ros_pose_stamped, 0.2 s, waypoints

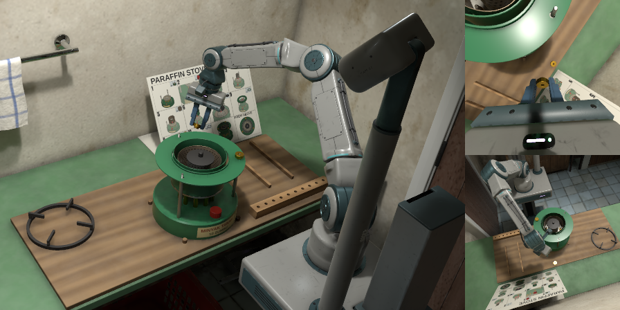R 673 28 213, 2 20 -98, 77 62 14, 25. Base. Camera -630 977 1253, 62 -53 -58, -58 -81 12
pose: {position: {x: 0.6727, y: 0.0280, z: 0.2132}, orientation: {x: -0.423, y: -0.900, z: -0.094, w: 0.035}}
gripper: {position: 0.0246}
base: {forward: 0.0000, left: 0.0000, turn_left: 0.000}

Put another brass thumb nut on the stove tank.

pose: {position: {x: 0.6687, y: 0.0474, z: 0.2390}, orientation: {x: -0.256, y: -0.959, z: -0.122, w: -0.017}}
gripper: {position: 0.0197}
base: {forward: 0.0000, left: 0.0000, turn_left: -0.001}
